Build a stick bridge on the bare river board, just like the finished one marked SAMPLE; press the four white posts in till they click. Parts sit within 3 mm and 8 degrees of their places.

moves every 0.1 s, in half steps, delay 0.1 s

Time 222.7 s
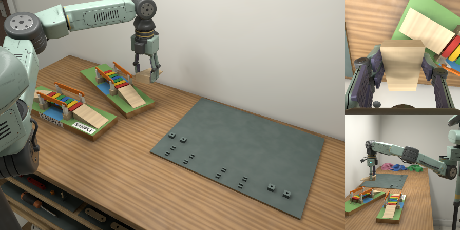C537 R479639497500600500408500538057e399588454

R441492551501460502500
R444490551501462502500
R444492551500462500500
R443492553500460500500
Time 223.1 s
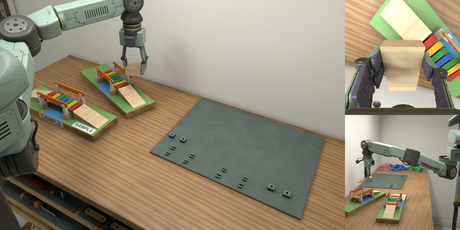C537 R467638507500600500401500511057e395589454

R444492551500460500500
R444490551501460502500
R443492550501460502500
R443494550501462502500
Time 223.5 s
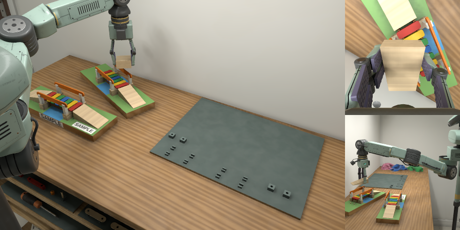C537 R455636518500600500402500482057e394589454

R438496557500462500500
R439502558500464500500
R438508557501466502500
R440516553501472502500
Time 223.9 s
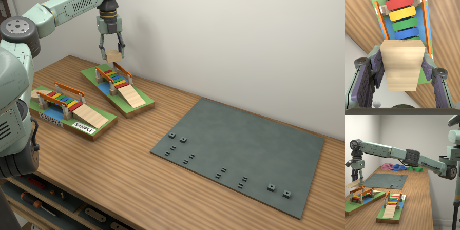C537 R443636530500600499410500457057e396591455

R446526550503478500500
R455534542503484500500
R474524525501492502500
hold
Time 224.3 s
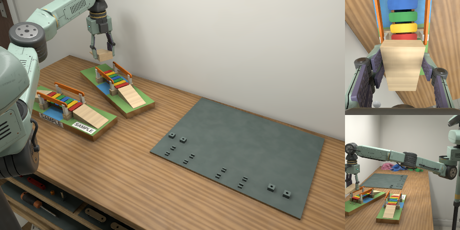C537 R432641540501600500419500442057e399595457

hold
hold
R489522509500496500500
R482544516500494500500
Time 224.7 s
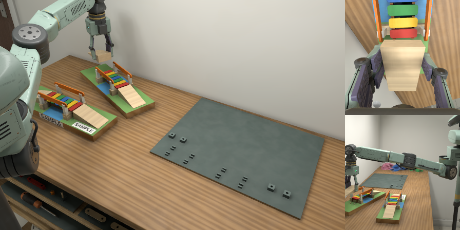C537 R431642541500600500419500441057e400596457

R483554514500494500500
R492546509
R495532504
R498522501
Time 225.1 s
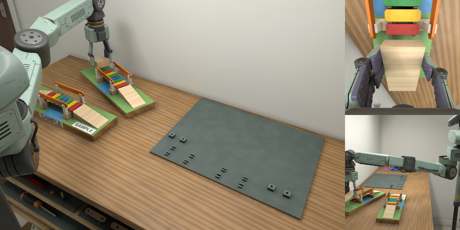C537 R428651543500600500421500438057e399601458

R500512500
hold
hold
R500498500
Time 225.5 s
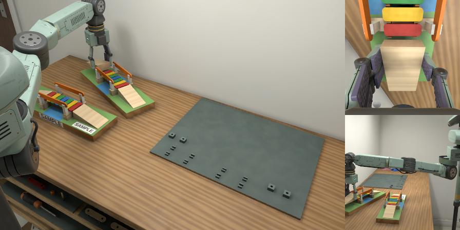C537 R428654544500600500421500438057e398602459

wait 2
R500500500
R500504500
R500514500
R500522500
R500528500
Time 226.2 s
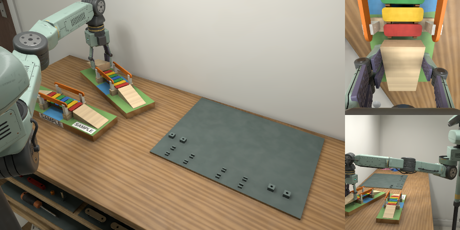C537 R428655544500600500421500438057e398603459

R500528500
R500522497
R502518499
R500514500
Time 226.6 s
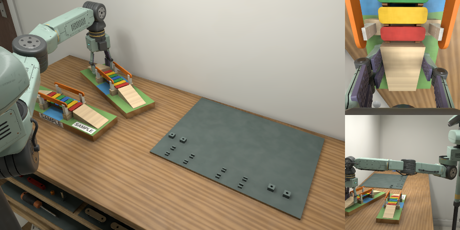C537 R428661543500600500421500438057e396605459

R500512500
R500506500
hold
hold
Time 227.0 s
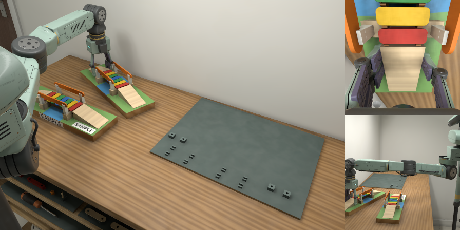C537 R428663543500600500421500438057e396606459

R500502500500500500515
R500502500500500500512
hold
R500500500
hold
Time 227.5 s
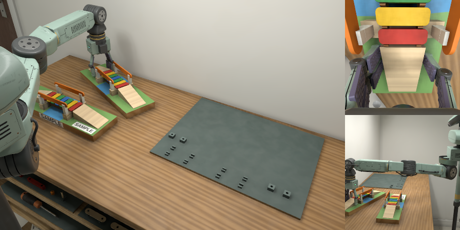C537 R428663543500600500421500438069e396606459

hold
R500492500
R500478500
R502454499
R503428497
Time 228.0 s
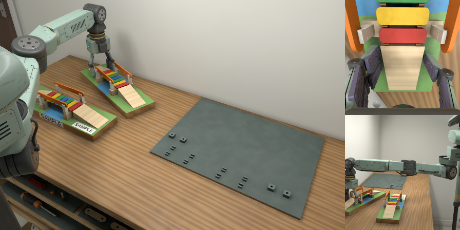C537 R428661543500600500421500438070e396605459

R508408491500500500540
R514398480500500500540
R525402468500500500540
R534408457500500500540
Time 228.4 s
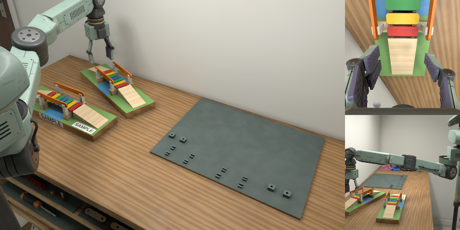C537 R429644541500600500421500438075e399597457

R536424456500500500538
R528444465
R519466476497500500500
R512480484
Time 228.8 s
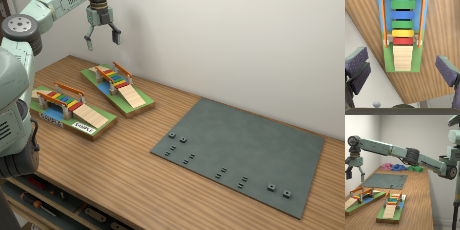C537 R436628533500600501421500438108e397588454

R508490491
hold
hold
hold
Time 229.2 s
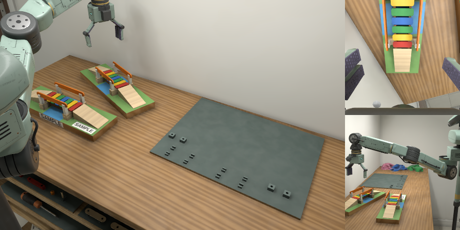C537 R437625531500600500421500438120e397586453

hold
R500500500
hold
hold
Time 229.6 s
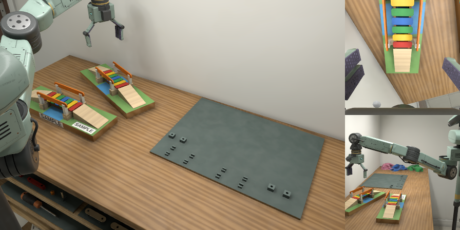C537 R437625531500600500421500438120e398586453

hold
hold
hold
hold
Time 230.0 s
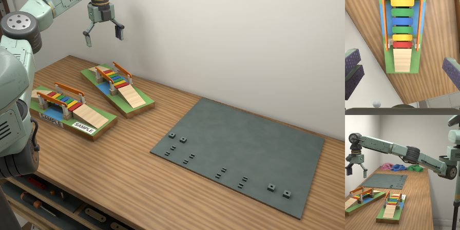C537 R437625531500600500421500438120e398586453

done
